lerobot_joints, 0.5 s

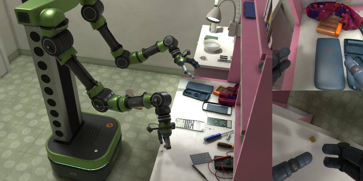R joints 12 34 81 -31 -87 -136, 676 -403 30, 1 -2 -100, -47 88 -3, 15, tips 0 -17 129, 12 15 131, -12 16 130. L joints 6 22 99 45 -83 66, 739 193 97, 79 -2 -61, -11 -99 -10, 94, tips 0 56 146, 12 -55 147, -12 -55 147. Torso joints 385. Camera 843 -1366 1064, -24 77 -59, 96 28 -3
{"right_j1.pos": 11.6, "right_j2.pos": 34.4, "right_j3.pos": 81.2, "right_j4.pos": -30.7, "right_j5.pos": -86.5, "right_j6.pos": -135.8, "right_grip.pos": 12, "right_thumb_x.pos": 0.0, "right_thumb_y.pos": -16.6, "right_thumb_z.pos": 129.0, "right_index_x.pos": 11.5, "right_index_y.pos": 15.3, "right_index_z.pos": 130.7, "right_middle_x.pos": -11.5, "right_middle_y.pos": 15.7, "right_middle_z.pos": 130.3, "left_j1.pos": 5.6, "left_j2.pos": 22.4, "left_j3.pos": 99.3, "left_j4.pos": 45.1, "left_j5.pos": -82.8, "left_j6.pos": 66.3, "left_grip.pos": 74, "left_thumb_x.pos": 0.0, "left_thumb_y.pos": 55.7, "left_thumb_z.pos": 145.6, "left_index_x.pos": 11.5, "left_index_y.pos": -54.9, "left_index_z.pos": 146.8, "left_middle_x.pos": -11.5, "left_middle_y.pos": -55.0, "left_middle_z.pos": 146.8, "t1.pos": 384.8}

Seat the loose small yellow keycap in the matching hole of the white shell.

{"right_j1.pos": 12.5, "right_j2.pos": 33.7, "right_j3.pos": 80.9, "right_j4.pos": -31.9, "right_j5.pos": -86.2, "right_j6.pos": -133.8, "right_grip.pos": 12, "right_thumb_x.pos": 0.0, "right_thumb_y.pos": -16.8, "right_thumb_z.pos": 129.1, "right_index_x.pos": 11.5, "right_index_y.pos": 15.7, "right_index_z.pos": 130.8, "right_middle_x.pos": -11.5, "right_middle_y.pos": 15.8, "right_middle_z.pos": 130.4, "left_j1.pos": 5.6, "left_j2.pos": 22.4, "left_j3.pos": 99.3, "left_j4.pos": 45.0, "left_j5.pos": -82.8, "left_j6.pos": 66.3, "left_grip.pos": 74, "left_thumb_x.pos": 0.0, "left_thumb_y.pos": 56.0, "left_thumb_z.pos": 145.5, "left_index_x.pos": 11.5, "left_index_y.pos": -54.5, "left_index_z.pos": 146.4, "left_middle_x.pos": -11.5, "left_middle_y.pos": -54.5, "left_middle_z.pos": 146.4, "t1.pos": 384.8}
